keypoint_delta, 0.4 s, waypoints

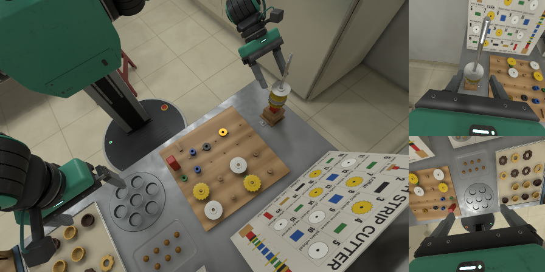R -275 410 66, 0 100 0, -82 0 -58, 110. L 138 507 418, 40 66 -63, -85 0 -53, 63. Camera 1457, -11 90 43, 99 13 0

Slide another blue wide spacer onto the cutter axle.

R499500500 L417515497505503514456503469
